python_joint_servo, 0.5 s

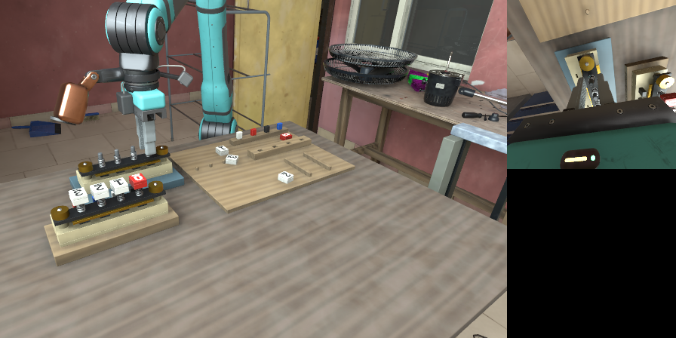R joints 58 9 97 0 74 47, 426 -577 85, 0 0 -100, 97 -26 0, 22. Camera 1017 -971 402, -55 69 -47, 77 64 5
arm.servo_j([1.007, 0.161, 1.690, 0.000, 1.285, 0.823])
arm.gripper.move(0.022)

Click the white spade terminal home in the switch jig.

arm.servo_j([0.945, 0.058, 1.740, 0.000, 1.341, 0.490])
